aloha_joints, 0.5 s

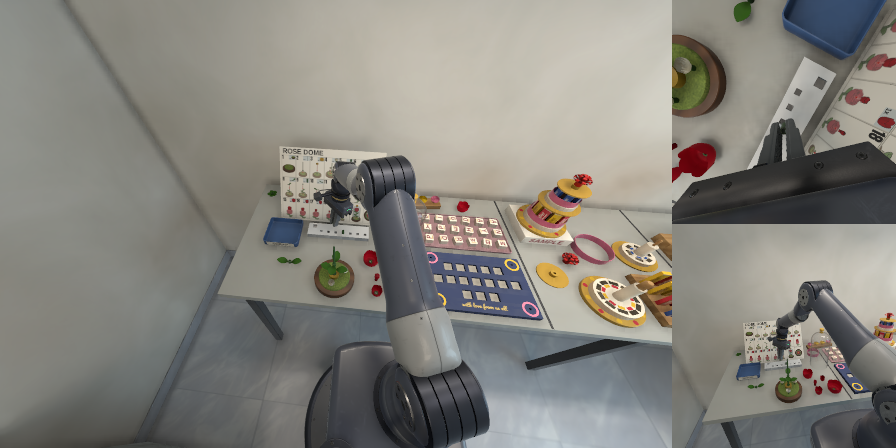R joints -19 66 52 11 67 -120, 602 227 81, -14 15 -98, 72 69 0, 9. Torso joints 538. Base. Head 6 50. Camera 18 162 779, 63 6 -77, 10 -100 0
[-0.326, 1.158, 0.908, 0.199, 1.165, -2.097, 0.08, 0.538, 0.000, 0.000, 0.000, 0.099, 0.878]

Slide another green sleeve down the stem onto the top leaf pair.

[-0.375, 0.898, 1.100, 0.209, 1.205, -1.944, 0.06, 0.538, 0.000, 0.000, 0.000, 0.100, 0.878]
